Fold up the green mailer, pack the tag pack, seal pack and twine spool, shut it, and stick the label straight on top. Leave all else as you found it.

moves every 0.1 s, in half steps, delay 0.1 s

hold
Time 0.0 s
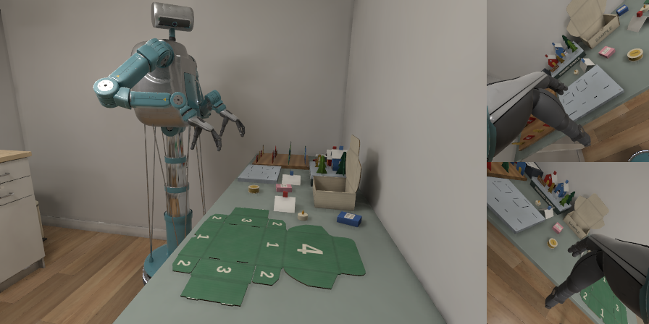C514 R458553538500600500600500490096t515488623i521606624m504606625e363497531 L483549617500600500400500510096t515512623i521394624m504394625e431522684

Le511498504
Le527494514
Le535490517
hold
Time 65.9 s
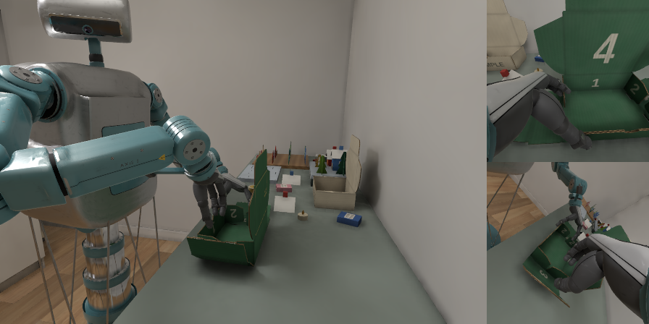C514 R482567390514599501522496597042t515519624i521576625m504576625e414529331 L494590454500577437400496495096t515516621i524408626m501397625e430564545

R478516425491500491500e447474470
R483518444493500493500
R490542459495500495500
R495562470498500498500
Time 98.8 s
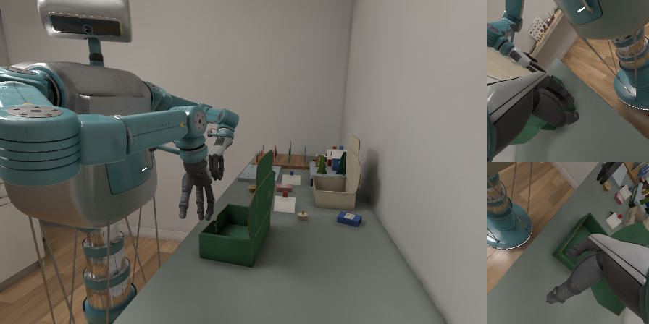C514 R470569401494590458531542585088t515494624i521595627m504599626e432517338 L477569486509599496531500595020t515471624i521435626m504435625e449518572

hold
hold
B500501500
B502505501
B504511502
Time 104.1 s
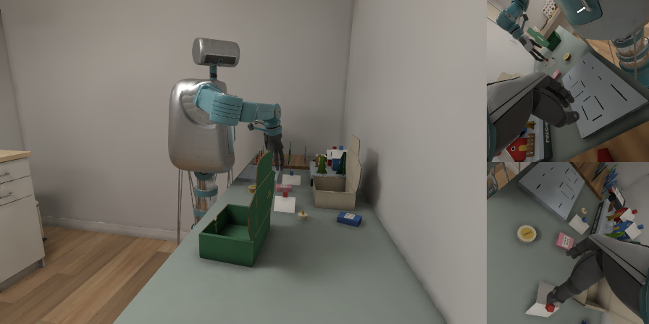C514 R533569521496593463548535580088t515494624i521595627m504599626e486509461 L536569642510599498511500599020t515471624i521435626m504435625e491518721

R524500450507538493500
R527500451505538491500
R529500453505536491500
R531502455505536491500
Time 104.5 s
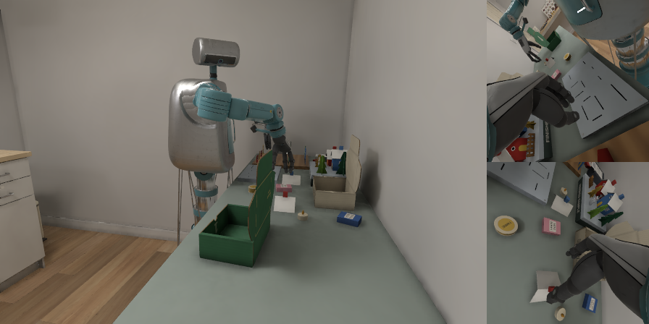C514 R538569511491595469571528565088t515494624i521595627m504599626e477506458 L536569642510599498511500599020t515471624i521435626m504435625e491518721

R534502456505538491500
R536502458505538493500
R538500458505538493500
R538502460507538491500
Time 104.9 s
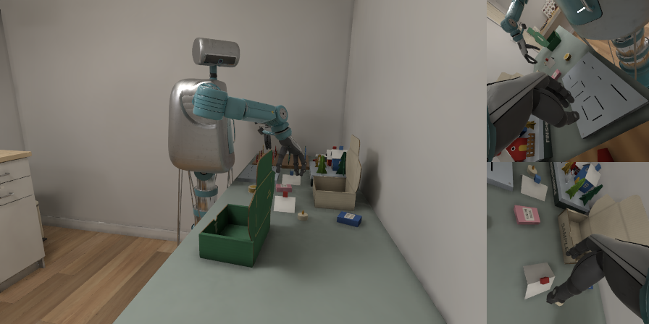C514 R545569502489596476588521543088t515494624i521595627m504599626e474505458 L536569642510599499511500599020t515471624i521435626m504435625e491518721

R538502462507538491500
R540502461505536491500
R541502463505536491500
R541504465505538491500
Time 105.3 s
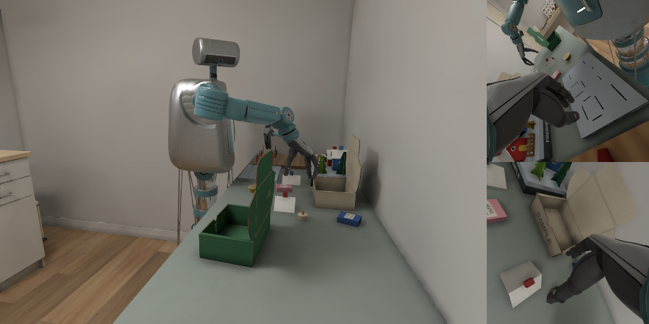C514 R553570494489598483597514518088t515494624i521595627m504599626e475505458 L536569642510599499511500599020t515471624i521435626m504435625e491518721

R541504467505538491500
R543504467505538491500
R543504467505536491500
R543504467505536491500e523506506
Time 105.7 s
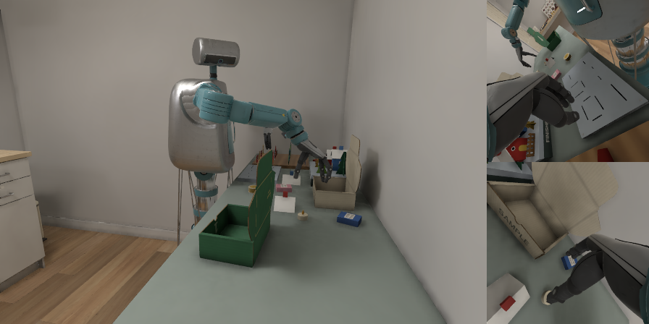C514 R562571486491599490599508490088t515494624i521595627m504599626e478507459 L536569642510599499511500599020t515471624i521435626m504435625e491518721

R544504469505538491500e528506508
R544504471505538491500
R544506471507538493500
R544506471507536491500
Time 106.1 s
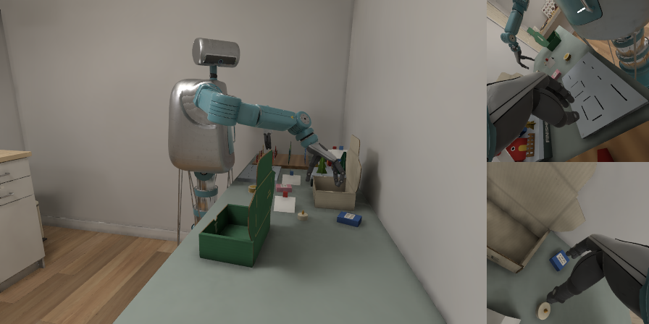C514 R572572480495600496593503464088t515494624i521595627m504599626e484509461 L536569642510599499511500599020t515471624i521435626m504435625e491518721

R544508473505532493500
R546508472503526493500
R547510474501516496500
R547512474
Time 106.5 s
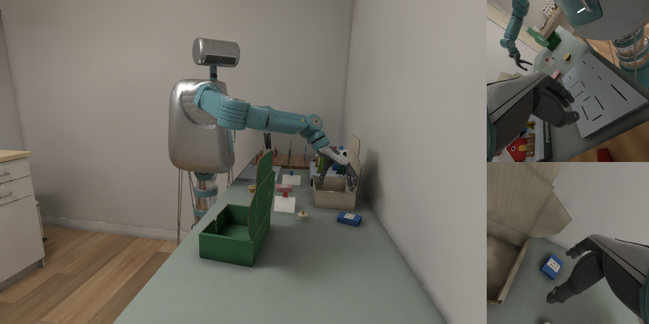C514 R582573474500600500583500444088t515494624i521595627m504599626e492513464 L536569642510599499511500599020t515471624i521435626m504435625e491518721

R547514476
R543518479
R532520485
R519520491
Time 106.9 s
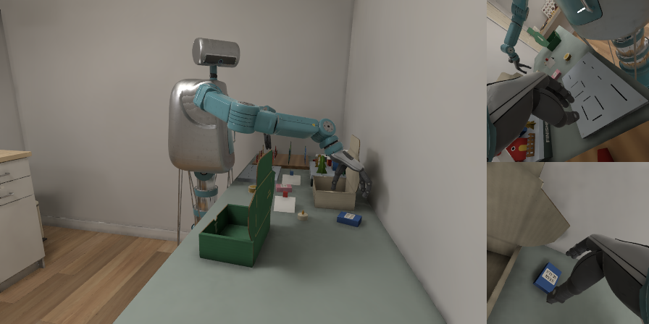C514 R591577469500600501582501443088t515494624i521595627m504599626e499516468 L536569642510599499511500599020t515471624i521435626m504435625e491518721

R507512495
hold
R500500500
hold
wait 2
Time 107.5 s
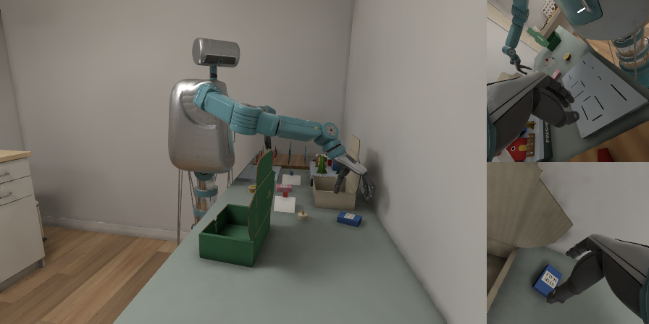C514 R593579468500600500583500444088t515494624i521595627m504599626e501517470 L536569642510599499511500599020t515471624i521435626m504435625e491518721

hold
hold
R500498498
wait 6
R500546500
R502590500
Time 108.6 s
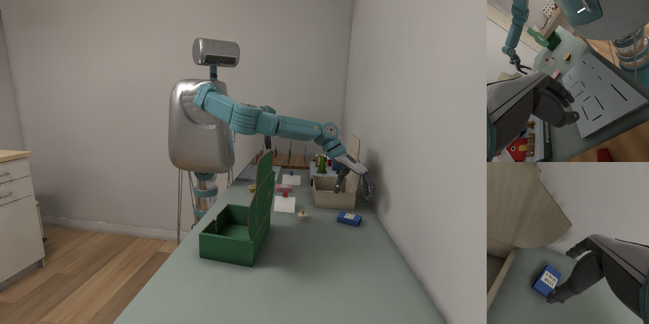C514 R593579468500600500583500444088t515494624i521595627m504599626e501517470 L536569642510599499511500599020t515471624i521435626m504435625e491518721

R502596498e516534522
R500574500e515526520
R498548500
R498530500
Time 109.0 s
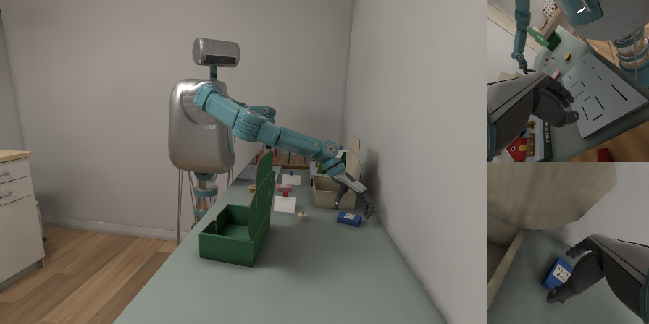C514 R593596468500600500583500444088t515494624i521595627m504599626e504523474 L536569642510599499511500599020t515471624i521435626m504435625e491518721

hold
R500504500
hold
Rt500506500m500496500
hold
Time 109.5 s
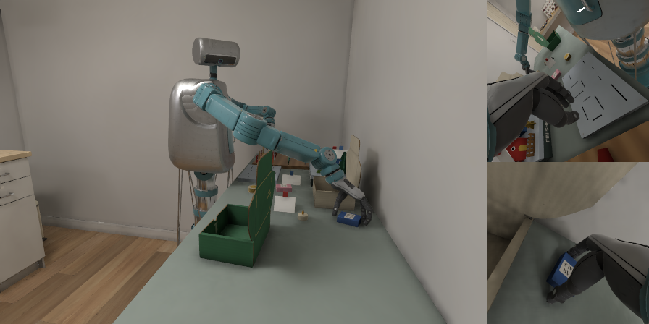C514 R593600468500600500583500444088t515494624i521595627m504599626e504525475 L536569642510599499511500599020t515471624i521435626m504435625e491518721

Rm500496500
Rt500505500m500496500
Rt500506500m500495500
Rt500506500i500509498
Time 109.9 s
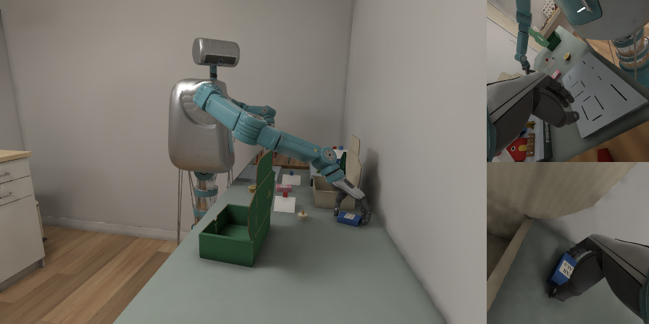C514 R593600468500600500583500444080t515500624i521595627m504595626e504525475 L536569642510599499511500599020t515471624i521435626m504435625e491518721

Rt500505500m500495500
Rt500505500m500495500
Rt500505500m500495500
Rt500502500i500502499m500500499
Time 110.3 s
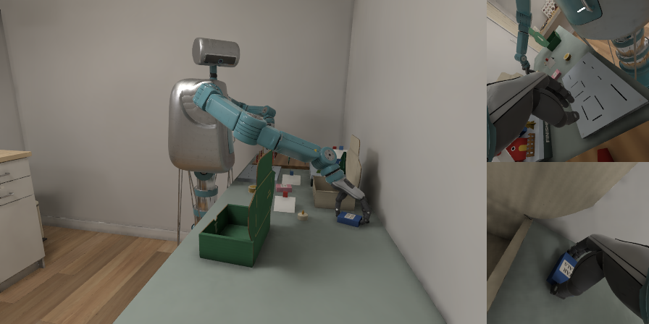C514 R593600468500600500583500444074t515506624i521601626m504589626e504525475 L536569642510599499511500599020t515471624i521435626m504435625e491518721

Rt500506500i500498500m500499499
Rt500510500i500495501m500497499
Rt500511500i500496501m500495500
Rt500511500i500498501m500493500
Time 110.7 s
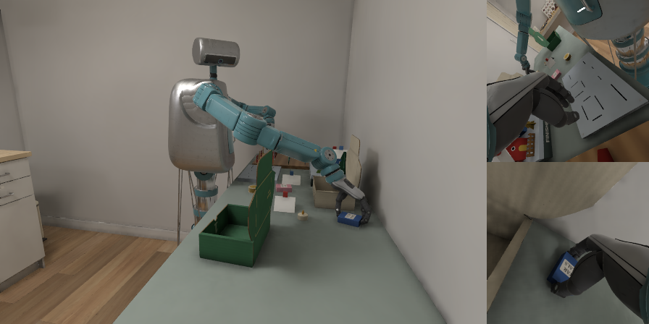C514 R593600468500600500583500444069t516509624i520596627m504590625e504525475 L536569642510599499511500599020t515471624i521435626m504435625e491518721

hold
hold
R502476500m501491499 L520474527502486498500t500506500i500495499m500494500
R502448500t499509499 L543452554501474496500t500511500i500489499m500489500
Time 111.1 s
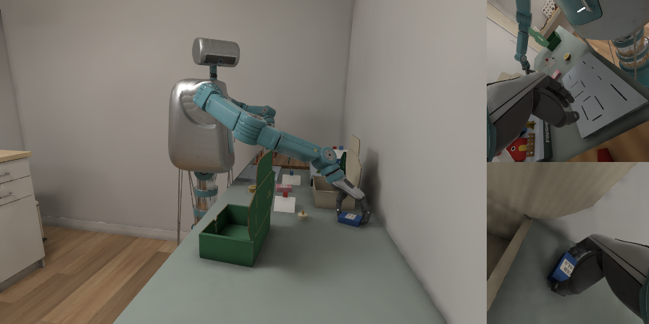C514 R593600468500600500583500444067t516511625i520595627m503590625e504525475 L536569643510599499510500600021t515471624i521435626m504435625e491518721

R500422500 L558454572501470496500t500516500i500484500m500485500
R492414503 L563468577501468496500t500518500i500482500m500483500
R458436515 L565478581501468496500t500518500i500482500m500482500
R420468531 L565482581503468495500t500513500
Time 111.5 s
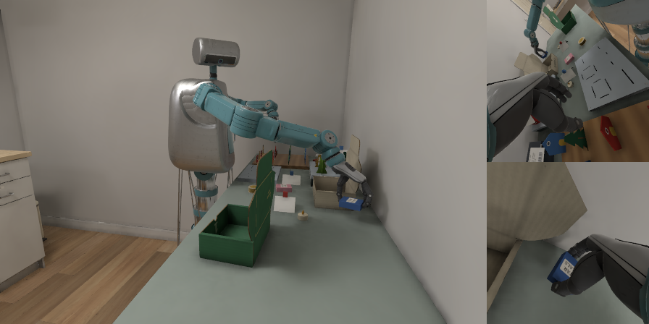C514 R592584468501600500583500443067t516511624i520595627m504590625e502519471 L549560658513599502487499599056t515489624i521417625m504418625e486512724

R401484540 L565484581503468495500
R402484544 L568486582503468493500
R405484551 L568490582503468493500
R408482557 L568492582503468495500
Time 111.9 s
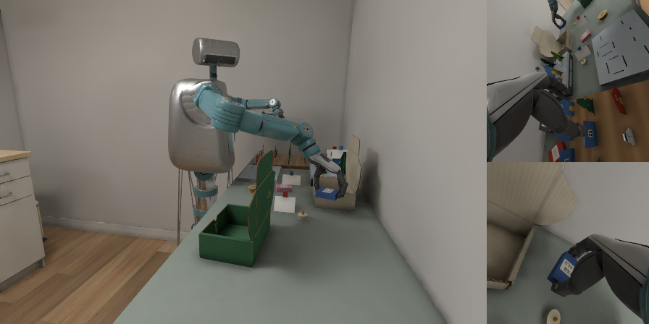C514 R572579477501600500583499443067t516510624i520595627m504590625e487514462 L563557676515599507464499593076t515499624i521408625m504408625e485510724

R415478566 L568492582503470495500
R429474574 L568492582503470495500
R455470586e515498504 L568494582503468493500
R482470592 L565494579503468493500
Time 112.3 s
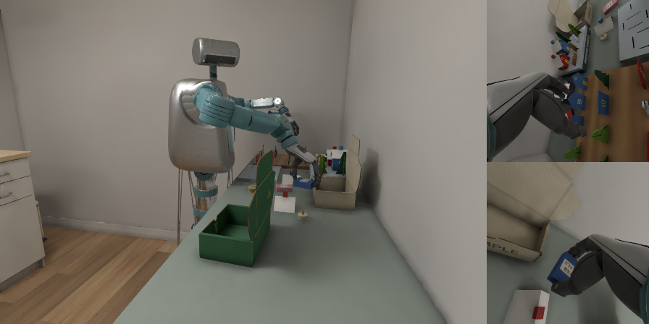C514 R555574492501600500582499443067t516510624i520595627m504590625e479510459 L578555694516598512444499583076t515499624i521408625m504408625e489511723

R508474578 L555496564503468493500
R521482553 L540498546503470495500
R517490528 L520498523503482495500
L507498507502494498500
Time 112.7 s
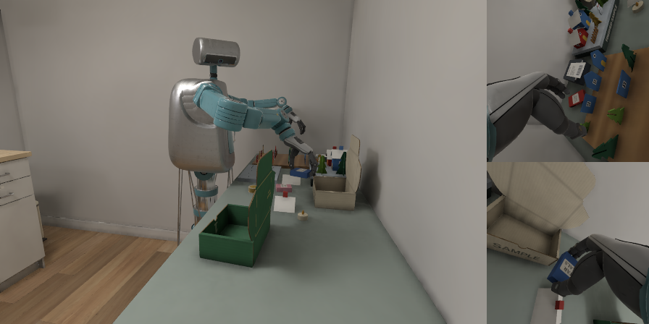C514 R557569506500600500583500444067t516510624i520595627m504590625e489513463 L588554706516597517427500568076t515499624i521408625m504408625e494512720

hold
R502500500500498500500
hold
R500500500
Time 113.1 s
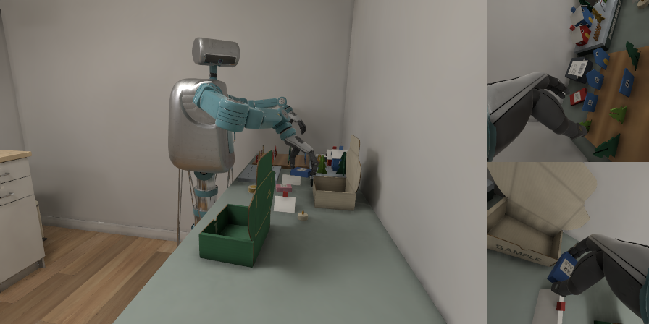C514 R557569507500600500583500444067t516511624i520595627m504590625e490514463 L589554706516597518426500567076t515499624i521408625m504408625e494512720

hold
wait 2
B500502496
B500511485
R500500500 L500500500 B500522469
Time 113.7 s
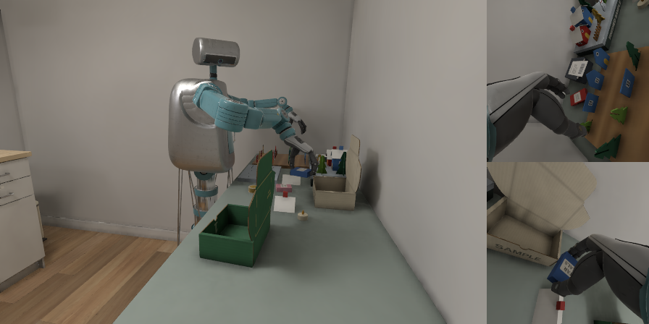C514 R556569506500600500582500443067t516511624i520595627m504590625e490514464 L590554706516597518427500568076t515499624i521408625m504408625e495512720

B500533455
B500542444
B501547436
B501549433
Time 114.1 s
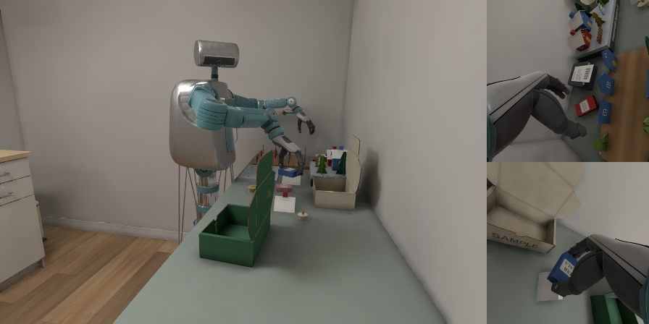C514 R543569507500600500573500432067t516511624i520595627m504590625e473514473 L606554699519597515438500578076t515499624i521408625m504408625e511512727

B501548434
B501544439
B501537449
B500528461
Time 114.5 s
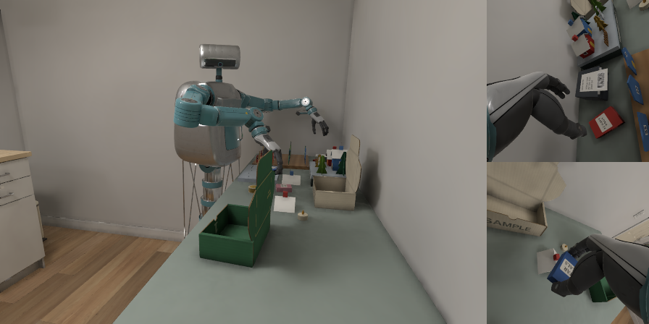C514 R526569511500600500558500419067t516511624i520595627m504590625e450514492 L625554688521597511455500589076t515499624i521408625m504408625e539512733

B500517476
hold
hold
hold
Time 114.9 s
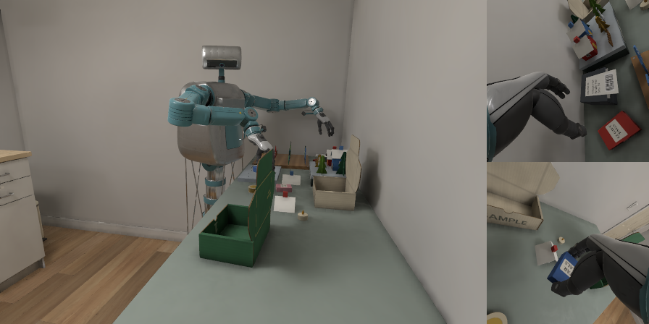C514 R521569513500600500553500415067t516511624i520595627m504590625e442514501 L631554683522597510460500592076t515499624i521408625m504408625e550512734

hold
hold
hold
hold
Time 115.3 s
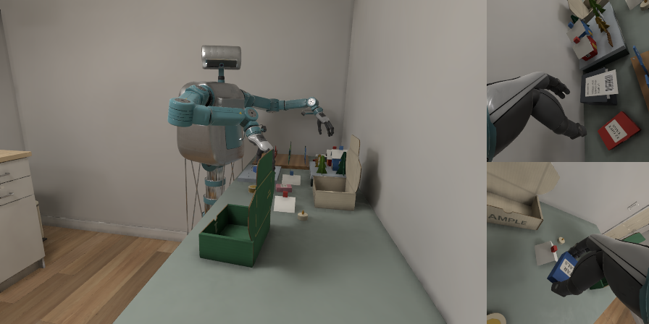C514 R521569513500600500553500415067t516511624i520595627m504590625e442514501 L630554683522597510460500592076t515499624i521408625m504408625e550512734

L503538518
L506576538
L505594548
L505590544
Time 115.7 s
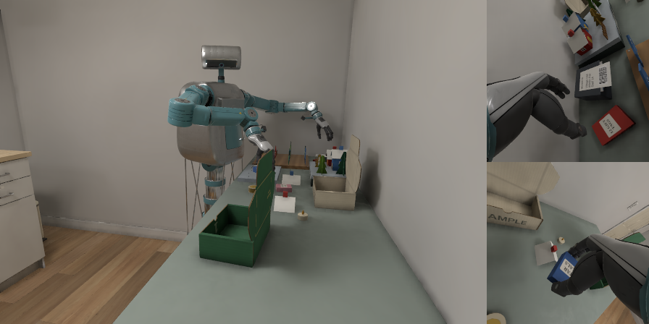C514 R521569513500600500553500415067t516511624i520595627m504590625e442514501 L631564688522597510460500592076t515499624i521408625m504408625e549514734

L503574534
L504552526
L502526514
hold
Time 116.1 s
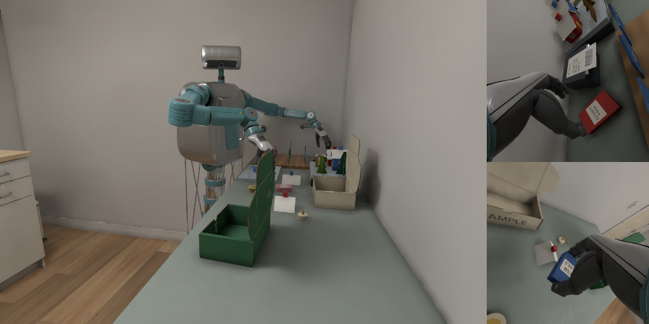C514 R521569513500600500553500415067t516511624i520595627m504590625e442514501 L632578695522597510460500592076t515499624i521408625m504408625e548520734

L500500500
Rt498509499i500499500m501492500 L500500500
hold
hold
hold
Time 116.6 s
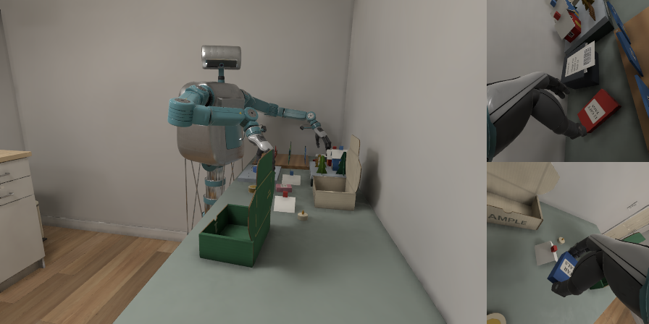C514 R521569513500600500553500415066t515511624i520594627m504591625e442514501 L632579695522597510460500592076t515499624i521408625m504408625e548520734

L500544498500498500500
L499588496500496500500
L499596496500496500500
L500574498
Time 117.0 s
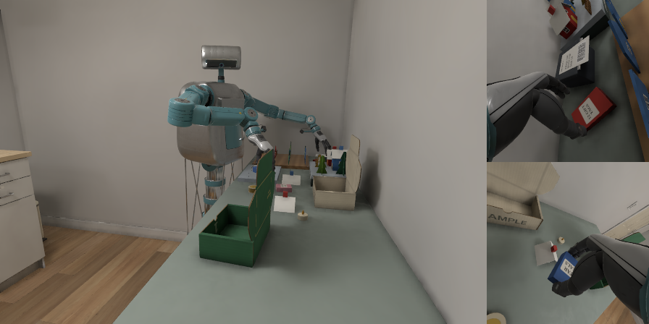C514 R521569513500600500553500415066t514511624i520594627m505591626e442514501 L632588694522597510459500591076t515499624i521408625m504408625e548524732

L500548500
Rt500509499i500499500m500490499 L500528500
L500514500
hold
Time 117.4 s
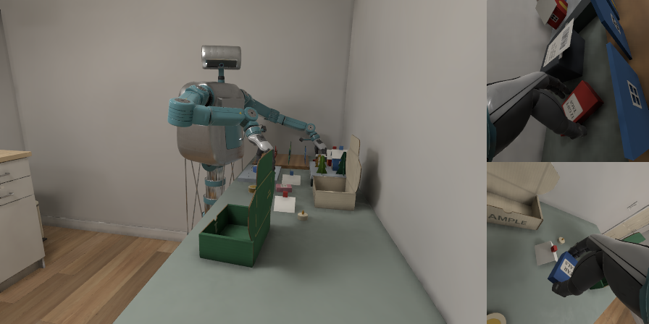C514 R521569513500600500553500415066t515511624i520594627m505591626e442514501 L632599694522597510458500591076t515499624i521408625m504408625e548530728

hold
Lt500497500i500504500m500503500
Lt500494500i500506500m500505500
Rt501510500 Li500506500
Lt500495500i500506500m500505500
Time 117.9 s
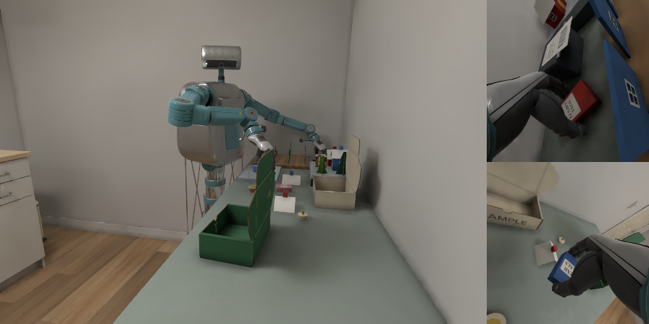C514 R521569513500600500553500415066t515511624i520593627m504590625e442514501 L632600694522597510458500591071t515497624i521411625m504410625e548530727

Lt500495500i500506500m500505500
Lt500495500i500506500m500505500
Lt500495500i500505500m500505500
Lt500495500i500505500m500505500
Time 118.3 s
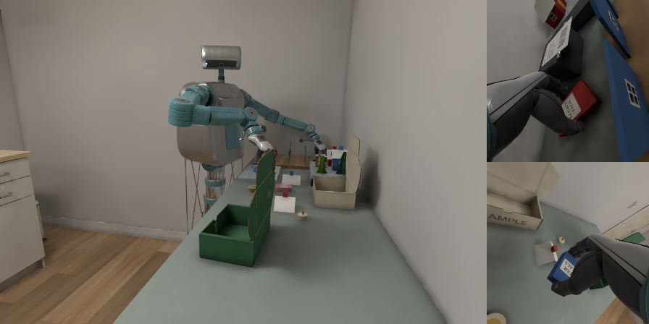C514 R521569513500600500553500415066t516511624i520593627m504590625e442514501 L632600694522597510458500591058t515490624i521418625m504416625e548530727

Lt500501500i499500500m500505500
Lt500499500i500501500m500501500
Lt500494500i500503500
Lt501488499i500507499m500502499
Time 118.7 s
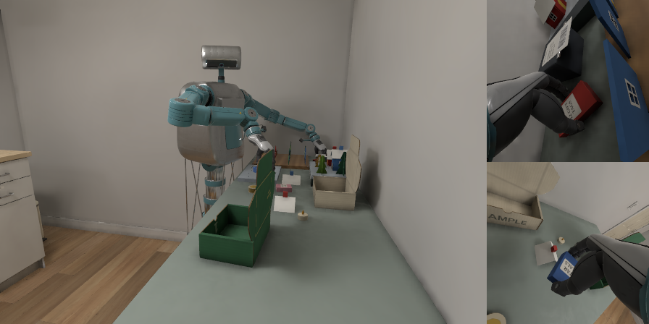C514 R521569513500600500553500415066t516511624i520593627m504590625e442514501 L632600694522597510458500591055t515490624i521420625m504419626e548530727

Lt501486499i500508499m500503499
Lt501488499m500504499
Lt501487499i500509499m500505499
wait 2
L500476500e500480512
L500448500
L500422502
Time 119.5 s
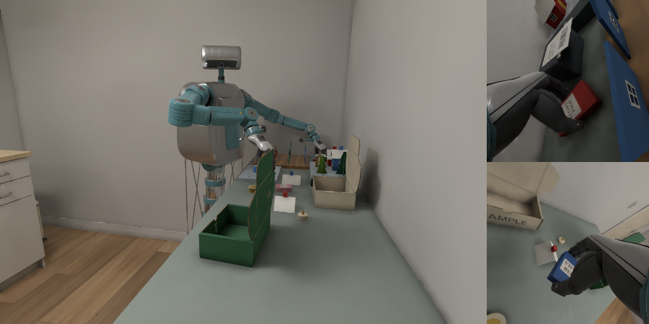C514 R521569513500600500553500415066t516511624i520593627m504590625e442514501 L632598694522597510458500591053t515488624i522421625m504420625e549529728

L496410499500504500500
L480406487500516500500
L462412476500530500500
L446420466500538500500
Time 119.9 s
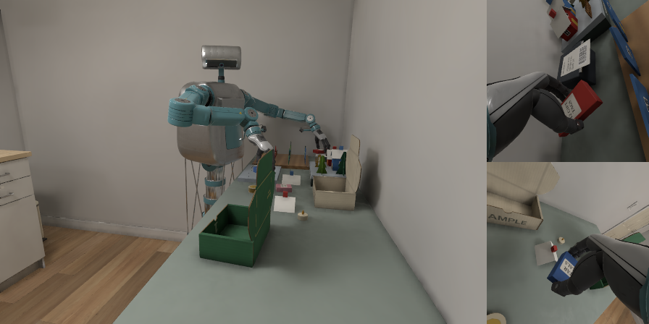C514 R521569513500600500553500415066t516511624i520593627m504590625e442514501 L631583694523597510460500592053t515488624i522421625m504420625e547520735

L437428459500540502500
L430436456498540502500
L428442453498538500500
L425446451500538500500
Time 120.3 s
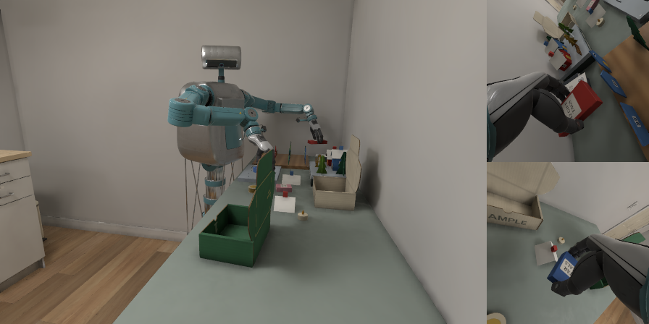C514 R521569513500600500553500415066t516511624i520593627m504590625e442514501 L618565685524597503489500599053t515488624i522421625m504420625e543514740

L423450449500540502500
L421458448498540502500
L423468449498540502500
Rt498510499i501499500m500490499 L439490461498540500500
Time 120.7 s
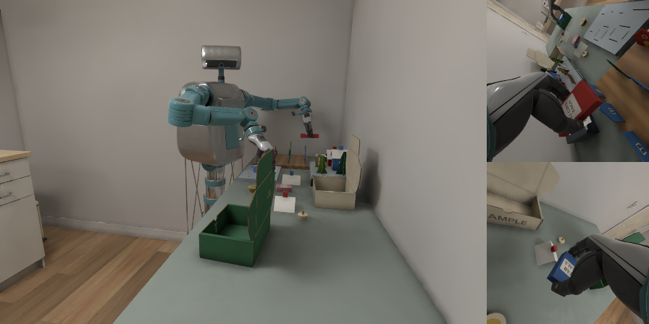C514 R521569513500600500553500415066t516511624i520593627m504590625e442514501 L601554674524597496517500598053t515488624i522421625m504420625e541510743

L459510472498536500500e509502493
L480514487500522502500
hold
hold
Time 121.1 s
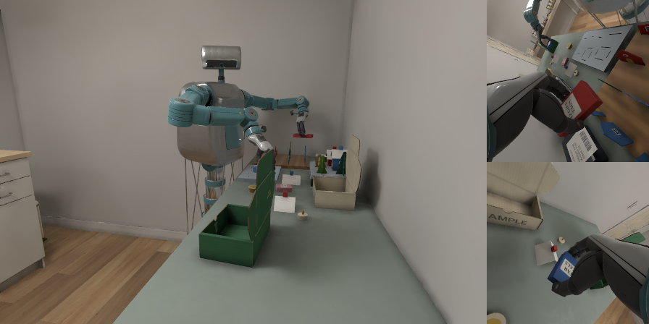C514 R521569513500600500553500415065t515511624i521593627m504590625e442514501 L592554668523597490540500591053t515488624i522421625m504420625e542510742

L500500500
B500499500
Rt500510499 B500496501
B500491501
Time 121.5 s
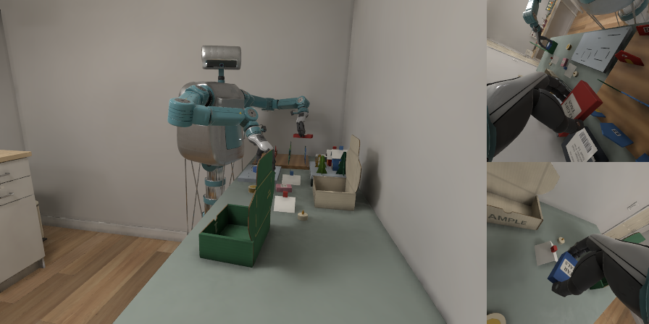C514 R521569513500600500553500415065t515511624i521593627m504590625e442514501 L591554668522597490541500591053t515488624i522421625m504420625e542510741

B500485501
B499479502
B499473502
B499467503
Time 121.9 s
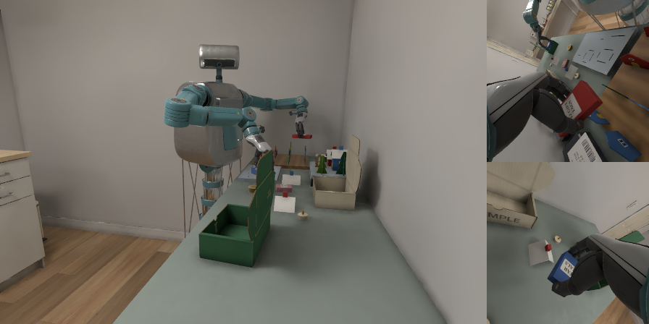C514 R518569506500600500554500416065t515511624i521593627m504590625e440514495 L588554662522597490540500592053t515488624i522421625m504420625e539510736

B499461503
B499456504
B499451504
Rt501510499 B498447505
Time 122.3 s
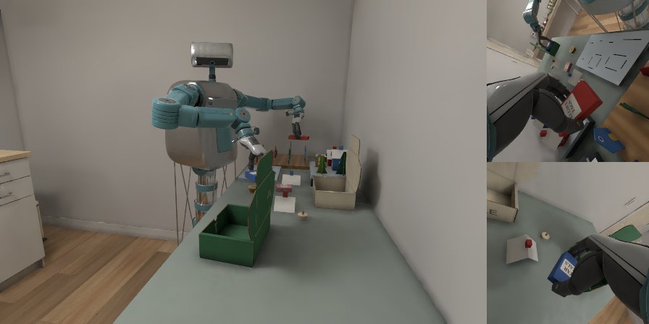C514 R512569490500600500555500416065t515511624i521593627m504590625e434514479 L580554647522597490539500592053t515488624i522421625m504420625e531510722

B498443505
B498440505
B499437505
B499434506
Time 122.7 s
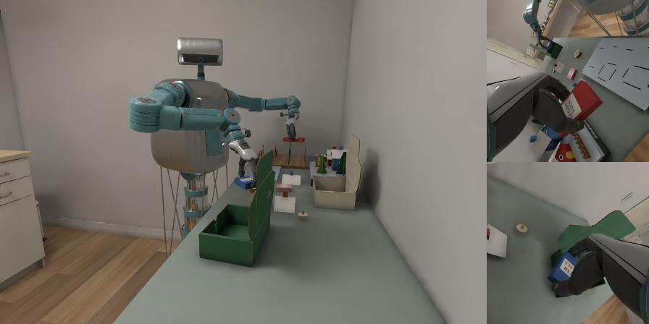C514 R502569468500600500556500417065t516511624i521593627m504590625e425514456 L568554625522597491538500593053t515488624i522421625m504420625e519510700

B498432506
B498431506
B498430506
B498429506
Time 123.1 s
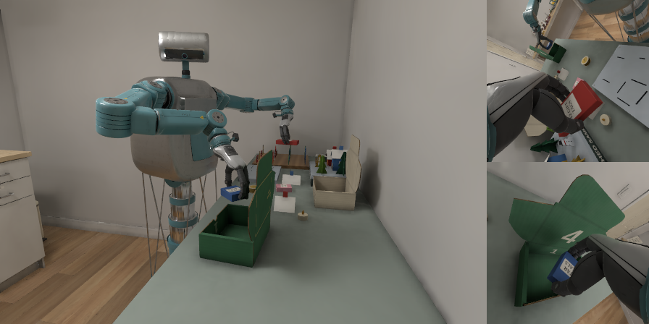C514 R492569441500600500557500418065t516511624i521593627m504590625e416514428 L555554599523597491536500593053t515488624i522421625m504420625e504510674

B498429506
B498430506
B498431506
B499433506
